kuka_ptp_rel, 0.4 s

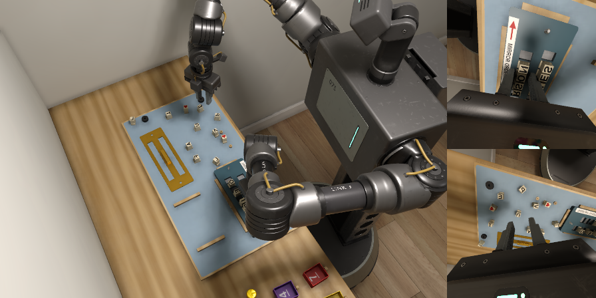R joints -45 138 38 129 -56 14 131, 422 -329 992, 0 0 -100, -58 81 0, 31. L joints 98 -2 -111 117 -67 -3 126, 369 18 865, 0 0 -100, 99 15 0, 31. Torso joints 716. Base. Camera 655 539 2061, -18 -51 -84, -94 34 -1

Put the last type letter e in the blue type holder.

R: PTP_REL {A1 0.03, A2 -0.02, A3 0.00, A4 0.06, A5 0.00, A6 -0.03, A7 0.02}
L: PTP_REL {A1 0.95, A2 0.19, A3 0.87, A4 0.76, A5 -0.40, A6 0.93, A7 0.65}
